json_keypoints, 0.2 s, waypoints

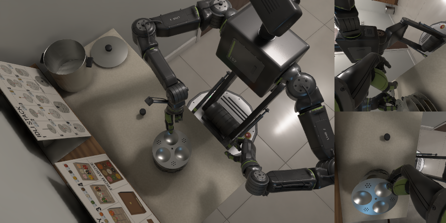R 472 -3 157, 42 59 -69, -36 -59 -72, 0, tips 16 46 123, 23 58 124, 7 58 125, -10 43 56, -22 42 51. L 341 212 200, 14 -69 -71, 98 20 -1, 31, tips 15 -15 124, 14 -78 126, 6 -44 74, -10 -40 66, -21 -39 59. Base. Camera 761 267 1349, -26 -27 -93, -76 65 2
{"right": {"points": [421.3, -73.8, 239.2, 475.8, 2.7, 163.9, 468.6, -9.0, 149.4], "thumb": [15.5, 46.2, 122.7], "index": [23.1, 58.5, 124.0], "middle": [6.9, 57.9, 124.5], "ring": [-9.8, 42.8, 55.5], "little": [-21.8, 41.6, 50.8]}, "left": {"points": [324.8, 294.8, 285.4, 366.0, 217.6, 199.5, 316.5, 207.4, 199.8], "thumb": [14.8, -15.2, 124.3], "index": [14.5, -77.9, 125.7], "middle": [6.5, -43.6, 73.9], "ring": [-9.8, -40.4, 65.9], "little": [-21.0, -38.8, 59.2]}, "base": [0.0, 0.0, 0.000]}

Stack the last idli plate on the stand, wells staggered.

{"right": {"points": [421.5, -74.0, 235.5, 476.2, 2.6, 160.4, 469.1, -9.2, 145.9], "thumb": [14.6, 61.3, 115.7], "index": [22.2, 52.0, 121.5], "middle": [5.8, 48.2, 119.7], "ring": [-9.9, 43.0, 55.2], "little": [-21.1, 40.7, 51.3]}, "left": {"points": [324.7, 294.7, 285.5, 366.1, 217.6, 199.6, 316.3, 207.3, 199.9], "thumb": [14.8, -15.3, 124.3], "index": [14.5, -78.0, 125.7], "middle": [6.5, -43.6, 74.0], "ring": [-9.8, -40.5, 66.1], "little": [-20.7, -38.9, 59.2]}, "base": [0.0, -0.2, 0.000]}
